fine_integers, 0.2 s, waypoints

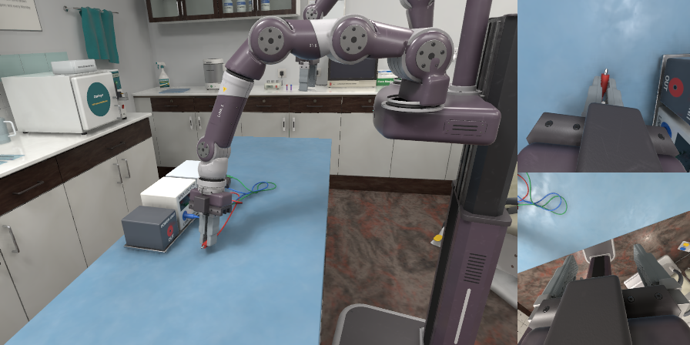R 395 -143 332, 6 0 -100, 0 -100 0, 94. L 486 429 33, 2 26 -97, 100 -9 0, 11. Base. Camera 86 1001 482, 38 -85 -37, -92 -39 -4
39467,-14283,33193,31364,14,966,9400,48630,42908,3287,-21806,-19868,-2819,1126,0,0,0

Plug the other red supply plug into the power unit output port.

39469,-14271,33199,31360,14,968,9400,49044,42982,3963,-23577,-17983,-3034,0,1,2,0
